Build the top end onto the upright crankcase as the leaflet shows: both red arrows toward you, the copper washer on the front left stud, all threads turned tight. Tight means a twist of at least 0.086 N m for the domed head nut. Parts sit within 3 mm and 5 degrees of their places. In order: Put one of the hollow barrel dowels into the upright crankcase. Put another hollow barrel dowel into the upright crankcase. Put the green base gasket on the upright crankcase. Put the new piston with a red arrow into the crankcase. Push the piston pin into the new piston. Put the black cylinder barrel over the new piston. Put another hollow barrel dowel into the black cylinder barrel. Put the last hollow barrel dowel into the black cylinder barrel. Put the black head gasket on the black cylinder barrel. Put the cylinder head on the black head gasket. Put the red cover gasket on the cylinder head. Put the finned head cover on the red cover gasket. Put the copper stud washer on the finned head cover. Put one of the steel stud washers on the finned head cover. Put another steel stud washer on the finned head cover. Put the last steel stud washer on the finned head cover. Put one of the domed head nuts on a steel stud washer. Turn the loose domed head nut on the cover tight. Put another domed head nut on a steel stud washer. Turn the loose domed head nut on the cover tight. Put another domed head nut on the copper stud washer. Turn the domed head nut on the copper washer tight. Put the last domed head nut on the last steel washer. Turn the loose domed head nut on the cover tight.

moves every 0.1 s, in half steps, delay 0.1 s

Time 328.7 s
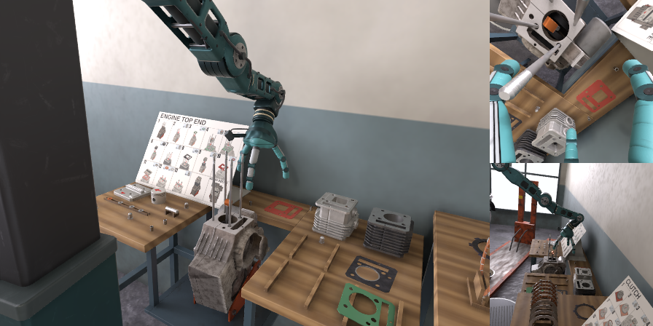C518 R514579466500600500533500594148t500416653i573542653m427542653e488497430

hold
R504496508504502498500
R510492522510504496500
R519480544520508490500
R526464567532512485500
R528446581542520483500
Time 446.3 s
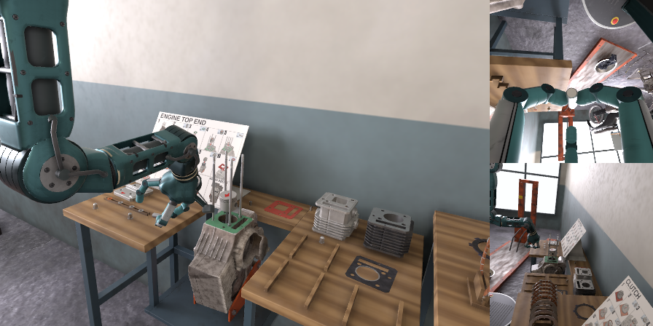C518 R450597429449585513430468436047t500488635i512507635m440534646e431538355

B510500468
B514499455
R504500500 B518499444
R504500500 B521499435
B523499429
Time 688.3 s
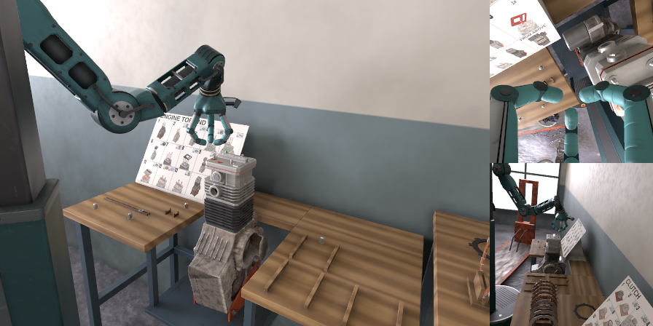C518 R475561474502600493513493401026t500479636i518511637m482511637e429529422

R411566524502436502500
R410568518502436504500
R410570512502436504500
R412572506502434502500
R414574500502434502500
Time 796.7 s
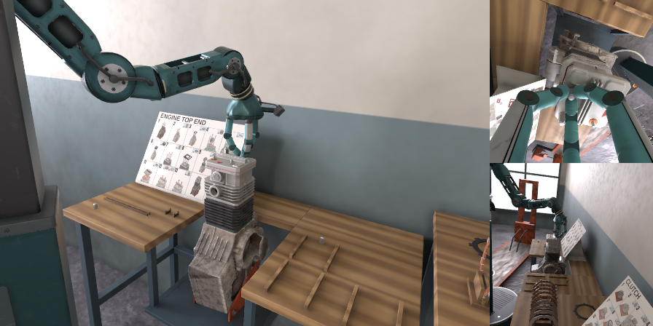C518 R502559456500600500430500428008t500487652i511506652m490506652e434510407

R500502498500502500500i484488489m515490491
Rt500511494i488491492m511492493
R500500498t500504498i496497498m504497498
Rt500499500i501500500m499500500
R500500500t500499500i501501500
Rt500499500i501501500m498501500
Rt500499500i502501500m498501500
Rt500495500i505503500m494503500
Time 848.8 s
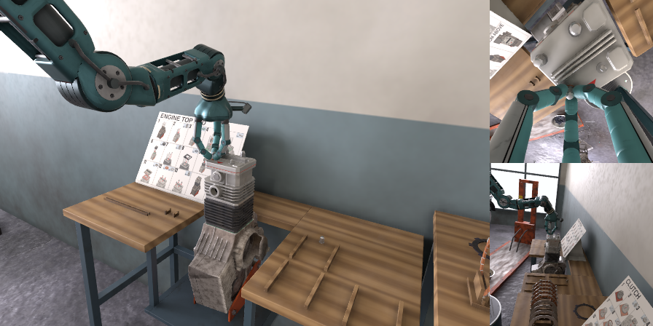C518 R482559449500600499495499400009t500485654i510506652m490506652e442509379

R504498504504382498500
R502498502506380496500i502501500m498501500
R500498500508382490500
R498496500510382486500m499501500
R498498498510382482500t500501500
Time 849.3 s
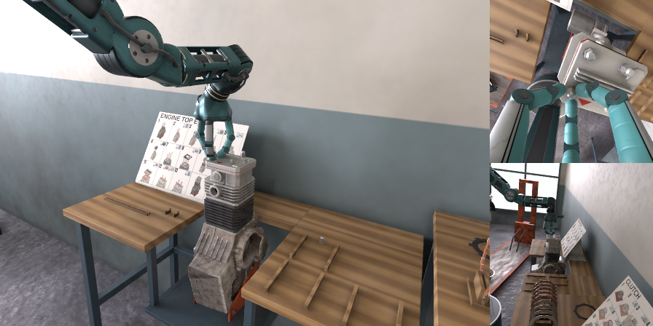C518 R482559449504600504585499447016t500482653i514508653m487508652e453495387

R498496500507382478500
R498498500503384476500
R496500500499384474500
R496500500495384474500
R498500500491384474500
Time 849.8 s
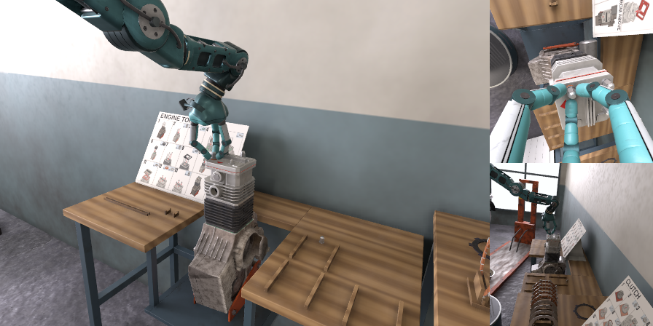C518 R482559449512598518587481546017t500483653i514508653m486508652e453486395

R500500500486386478500
R500500500480384480500
R500500502478384483500
R500500502478392487500
R500500502484430492500
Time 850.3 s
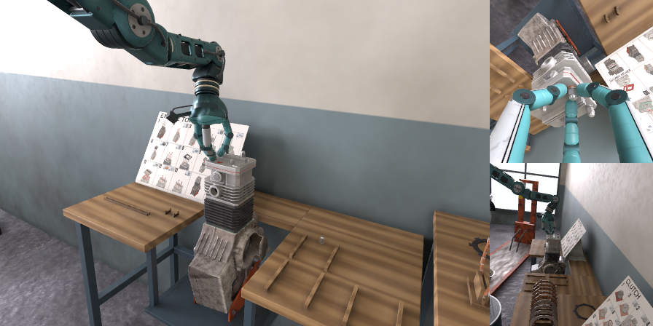C518 R482559449510598517500483598016t500484653i514508653m486508652e445486400

hold
hold
R500500498500500500500
hold
hold
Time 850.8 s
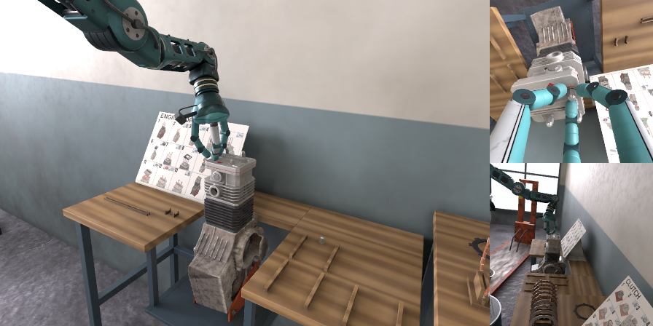C518 R482559449509599513469490595017t500484653i514508653m485508652e443487401

hold
hold
R500500502494464500500t500505500i495497500m504498500
R500502502486430498500m500500501
R500504500484430498500t500505500i495497500m499500500
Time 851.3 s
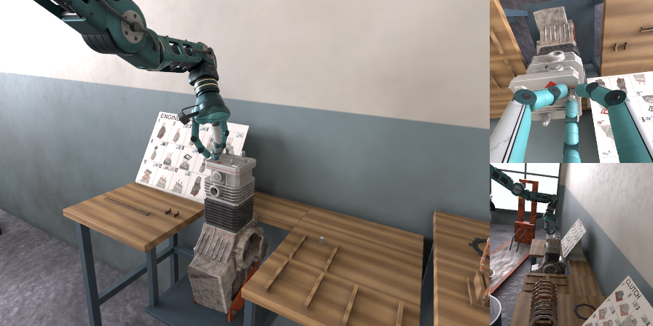C518 R482559449507599512454493588013t500486653i512507653m486508653e442488400

R500504500488448498500t500505500i495497500
R500502502494468500500t500506500i495497500
R500504502500490500500t500506499i494496499
R500504500508536500500t500503498i496498497m503499499
R500504500518580500500t500506497i492495495m508495497
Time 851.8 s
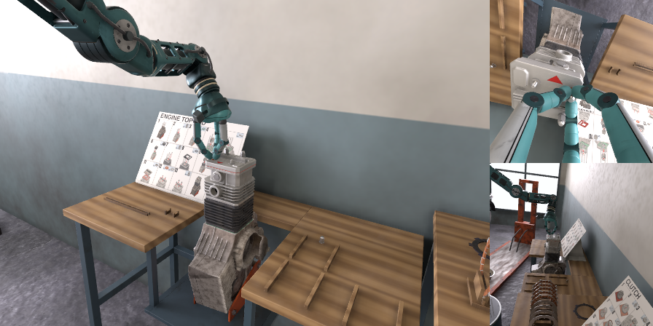C518 R482559449505600507429498571006t500491653i507504654m485509652e439492399

R500502500522604503500t500509495i489494493m512493495
R502500500522608505500
R502500500520608510500t500509495i488493493m511494494
R502498500520608514500
R504498500518608518500
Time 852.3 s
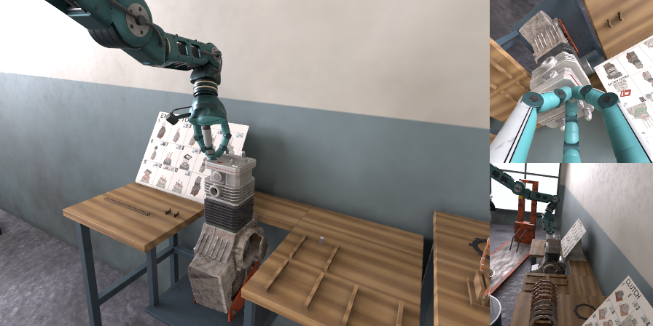C518 R482559449512598518512481597003t500493652i507504653m488507652e445485400

R504498498516606520500
R504498498512606522500
R504500498509608524500
R506500498503610526500
R506500498501608524500t500508497i487492492
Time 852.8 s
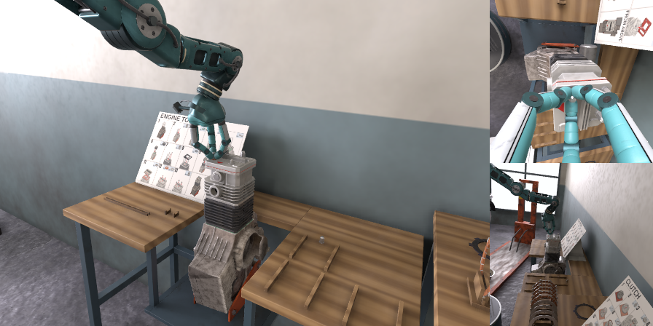C518 R482559450512598517588482544003t500493652i507504653m489507651e452486396

R506500498497608522500
R506500496495608522500
R504502496490610520500
R504504496490612516500
R502504494492610512500
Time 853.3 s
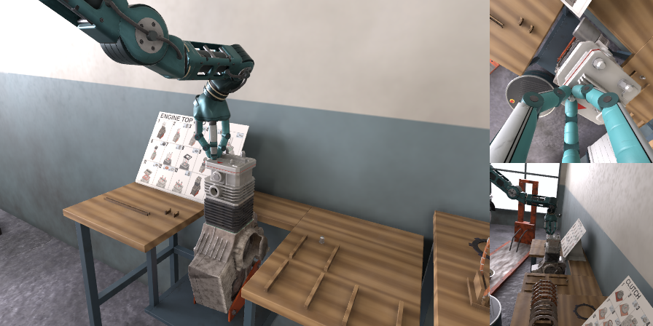C518 R482559450504600504588498452006t500491654i509505654m488507652e454492389

R500504492496604508500t500511494i486491491
R500504492498568504500
R498504492498528502500i485490491m509495496
Ri485490490
Rt501512494i485490490m509495496
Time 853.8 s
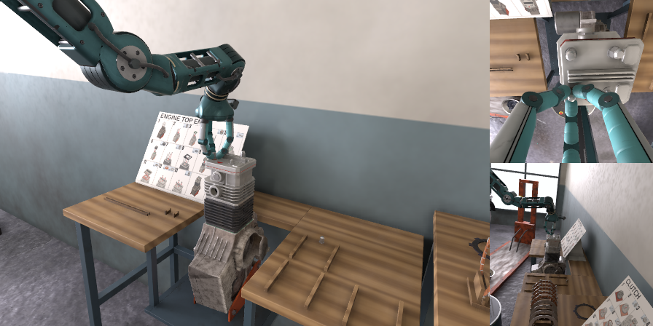C518 R483559451501600501547500412007t500490654i509505654m488507652e449502383

R498504492498504502500t501514493i483488488m512494494
R498504492498520502500t501517491i479486485m516492491
R498504492498538500500t501517490i479486485m516491490
R498502492498548500500t501517490i479486485
R498504492500550500500t501517490i479486485
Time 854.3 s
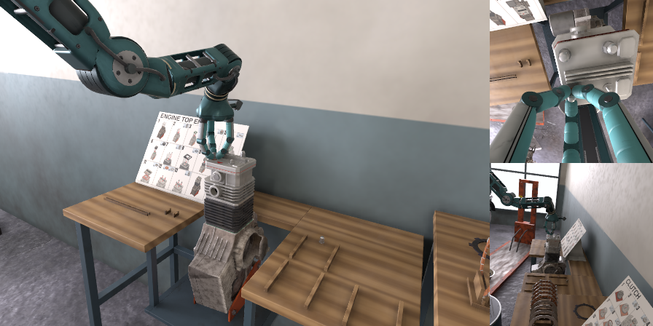C518 R483559451501600500531500405007t500490654i509505654m488507652e447504382

R496504492500550502500t501517491i479486485m516492491
R496502492498550502500t501517491i480486486m517491491
R496502492498550502500t501517491i480486486m517491491
R494502492498550500500t501517491i480486486m518491490
R490502494500550500500t501516491i483487487m519490489
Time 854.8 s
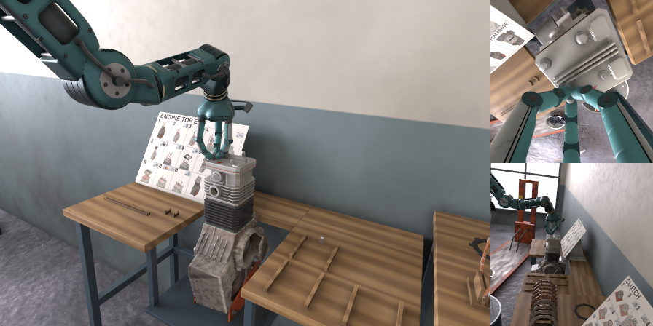C518 R484559450500600500488500401006t500491653i506504653m485508653e443509379

R488502496500546500500t501516491i483488487m520489488
R488502496500532502500t501516491i483488487m520489488
Rt501516491i483488487m520489488
R490502496t501516492i482488487
Rt501515492i481487487
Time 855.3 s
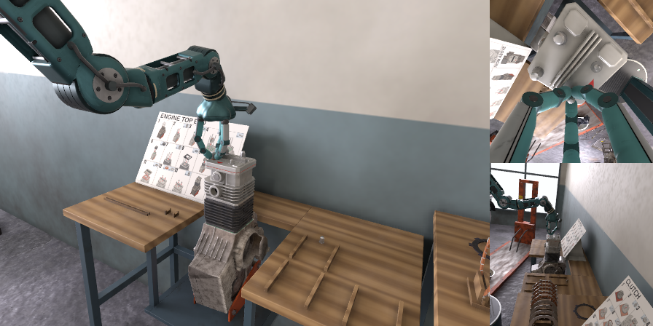C518 R484559450501600501462501407006t500491653i507504653m486508653e439510379

Rt500511494i486490490m515492492
Rt500504498i495497497m505497498
Rt500499500i501500500m499500500
Rt500499500m499501500
Rt500498500i502501500m497502501
Rt500498499m497502500
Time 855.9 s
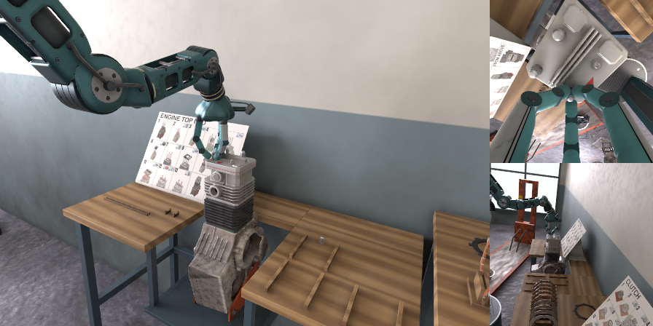C518 R483559450500600501462501407009t500489654i509505653m485509653e439511379

Rt500494499i506503499m495503500
Rt500489498i510506499m491505499
Rt500490499m494503499
Rt500493500i506503500m498501500
R504494504t500494501m501499500
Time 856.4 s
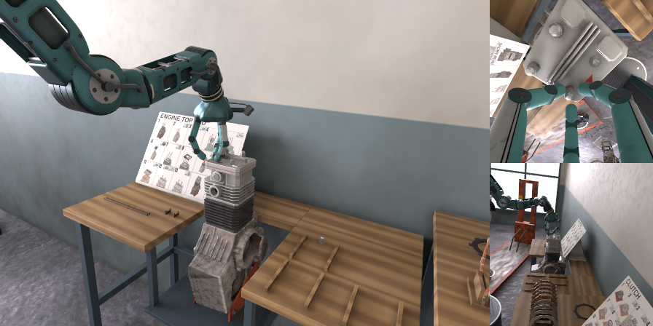C518 R482560449500600500462500407028t500481651i518510652m477513652e439511378

R506488506t500495502m503498500
R510476504500500498500t500497501i498499499m501499499
R512460500t500506498i492495497m507496497
R514448496t500512495i486492493m513493494
R506458496t500500501i502501501m500500501
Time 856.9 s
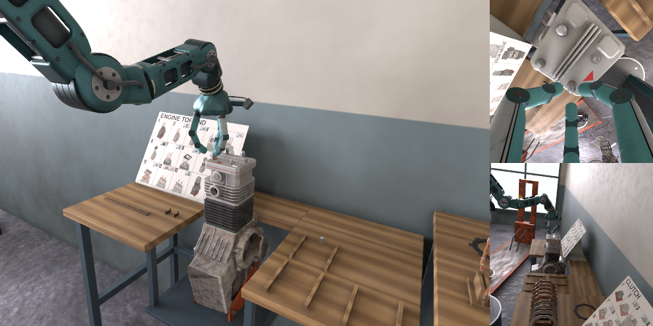C518 R482555450500600500463500407022t500480651i515509651m483510651e439510379

R500472500
hold
R498496504
Rt500499500
hold
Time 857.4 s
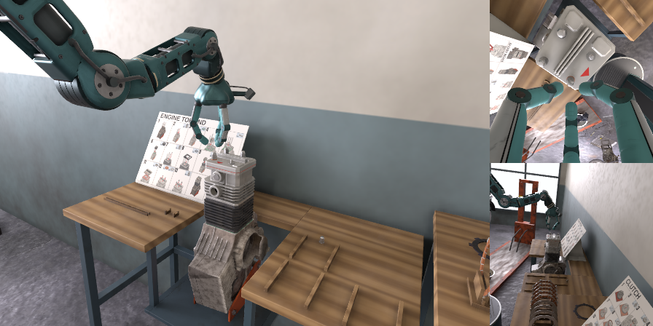C518 R482549450500600500462500407027t500478653i519511652m481511652e440509380

hold
R500500498
R498502500500496500500t500502500i499500500m501499500
R498504500500486500500t500509497i490494496m510494496
R500506500498470500500t500502500i499499500m501499500
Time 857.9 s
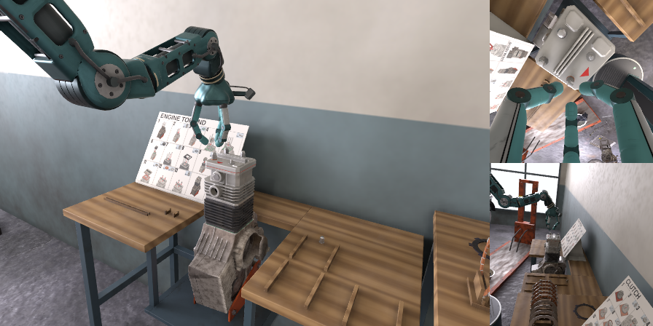C518 R482550450500600500464500407026t500479653i518511652m482511652e440509380

R500508500498454500500t500505498i494497498m505497498
R502508500500442500500t500513494i484491491m515491491
R502510500500436502500t500501500i499499500m501499500
R502510500500434502500t500505498i493496497m507496497
R500512500500432500500t500492504i509505505m491505505
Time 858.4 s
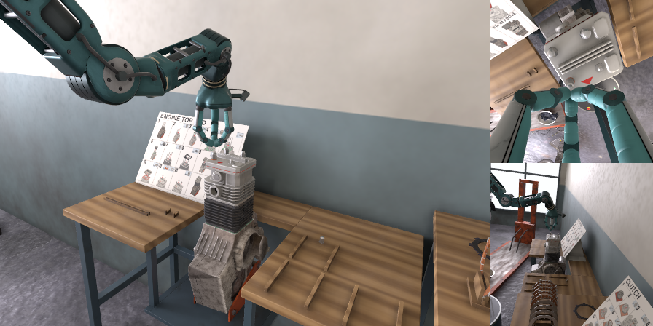C518 R482552449500600499510499401004t500488649i508505648m491505648e444507381

R500512502502434500500
R500512502502440502500
R502516500502452502500
R502522500500468500500
R500524500500482500500
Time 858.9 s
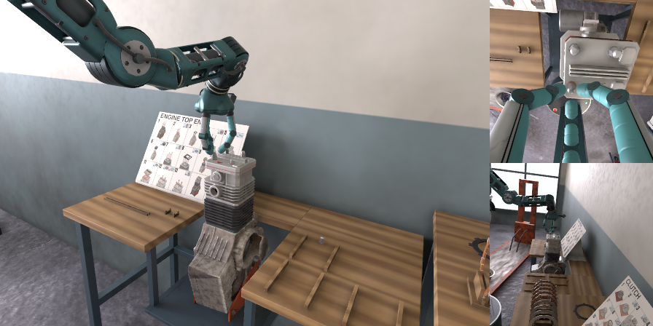C518 R482556450500600500558500418019t500482652i515509652m484509652e450500384

R498518500
R500510500
R500504500
hold
hold
R500500500500502500500t500505500i496498500m504498500
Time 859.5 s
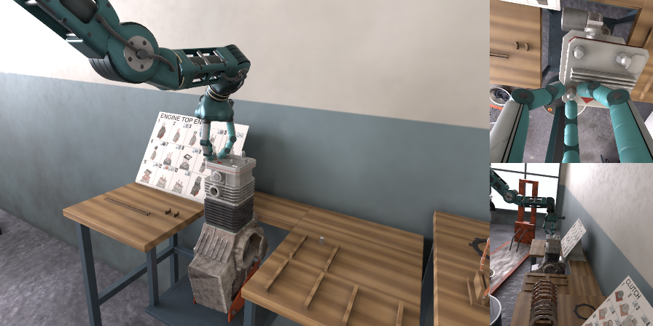C518 R482559450500600500562500421020t500482653i515509652m484509652e451499385

hold
R500500500500502500500t500505500i496498500m504498500
R500500500500504500500t500501500i496498500m504498500
R500500500500506500500i498499500m504498500
R500500500500510500500t500500499i500500499m504498500
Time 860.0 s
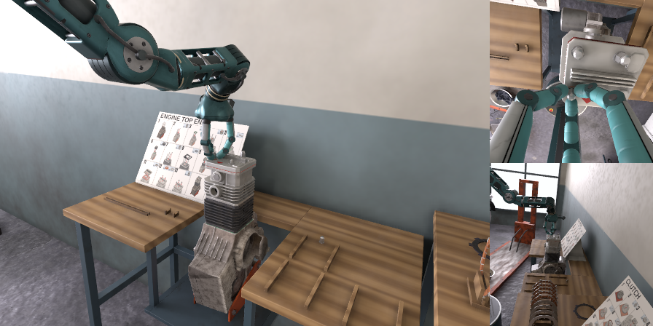C518 R482559450500600500560500420011t500486653i512507653m489507652e451499385

R500500500500518500500t500504498i496498498m502499498
R500500500500528500500t500509496i490494495m507496495
R498500500500538500500t500511495i487492493m511494493
R498500500500546500500
R500500500500548500500
